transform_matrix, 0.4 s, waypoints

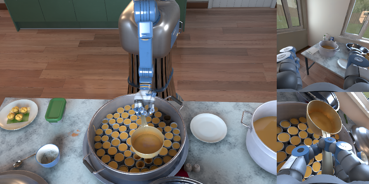R 219 -691 209, 23 -78 -58, -72 -54 44, 0, tips 0 -10 112, 16 1 109, -20 10 114. L 480 34 511, 73 -68 -7, -67 -73 15, 115, tips 0 72 116, 15 -71 117, -15 -71 117. Camera 552 -1486 1266, -28 63 -72, 93 36 -5
right matrix: 0.656 -0.719 0.227 0.219 -0.319 -0.538 -0.780 -0.691 0.683 0.440 -0.583 0.209; gripper: 0.000; thumb: 0.000 -0.010 0.112; index: 0.016 0.001 0.109; middle: -0.020 0.010 0.114
left matrix: 0.152 -0.670 0.727 0.480 0.060 -0.728 -0.683 0.034 0.986 0.148 -0.071 0.511; gripper: 0.115; thumb: 0.000 0.072 0.116; index: 0.015 -0.071 0.117; middle: -0.015 -0.071 0.117

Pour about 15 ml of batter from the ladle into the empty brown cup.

right matrix: 0.726 -0.557 0.404 0.198 -0.133 -0.690 -0.712 -0.690 0.675 0.463 -0.574 0.213; thumb: 0.000 0.002 0.103; index: 0.014 0.001 0.110; middle: -0.014 -0.002 0.106
left matrix: 0.152 -0.669 0.727 0.479 0.061 -0.728 -0.683 0.035 0.987 0.148 -0.070 0.511
